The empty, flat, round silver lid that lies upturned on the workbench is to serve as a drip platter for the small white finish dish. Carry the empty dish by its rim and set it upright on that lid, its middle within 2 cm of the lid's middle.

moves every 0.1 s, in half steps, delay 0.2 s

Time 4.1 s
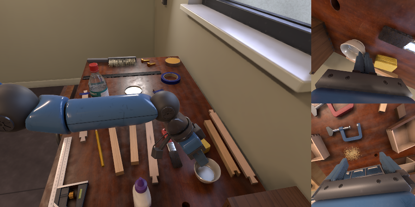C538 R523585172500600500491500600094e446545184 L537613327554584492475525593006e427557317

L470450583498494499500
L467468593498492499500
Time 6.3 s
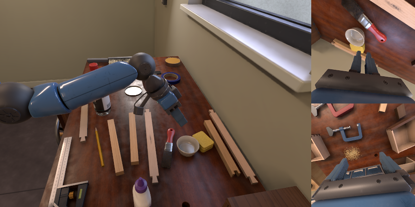C538 R522585172500600500491500600094e446545184 L523604355556583494473526593023e417563328

L518536493
L517528497
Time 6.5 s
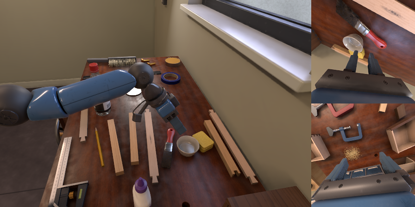C538 R522585171500600500491500600094e446545184 L523611354557582492477526594032e416564328

L514520498
L510514498
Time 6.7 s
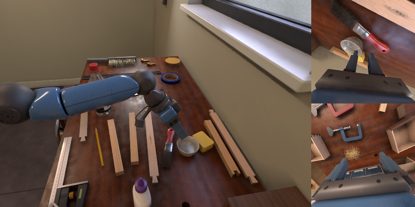C538 R523585171500600500491500600094e446545184 L525615353556582491478525594032e418562328

L504506500
hold
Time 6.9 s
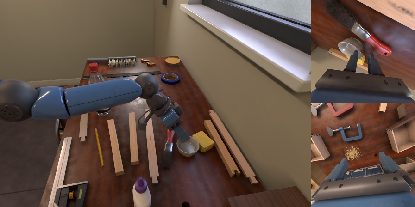C538 R523585171500600500491500600094e446545184 L527618353556582491478525594032e420561328

L500498500
hold
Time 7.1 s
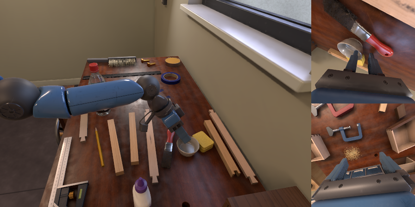C538 R523585171500600500491500600094e446545184 L527619353556582491478525594032e421560328

L500498500500500500468
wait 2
L498500499
hold
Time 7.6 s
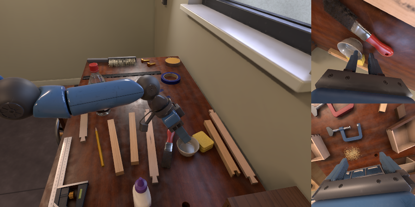C538 R523585171500600500491500600094e446545184 L528619353556582491478525594032e421560329

hold
hold
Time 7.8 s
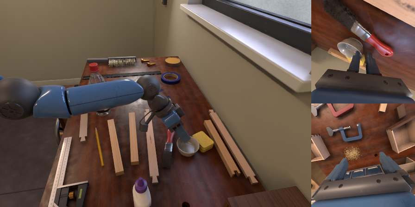C538 R523585171500600500491500600094e446545184 L527619353556582491478525594015e421560328

hold
L500498500
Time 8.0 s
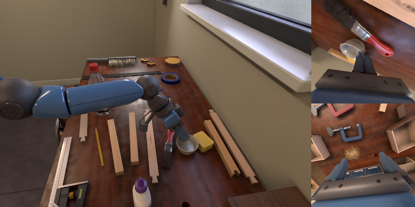C538 R522585171500600500491500600094e446545184 L527618353557582491478525594006e421560328

L500484500
L499466502
L498440510
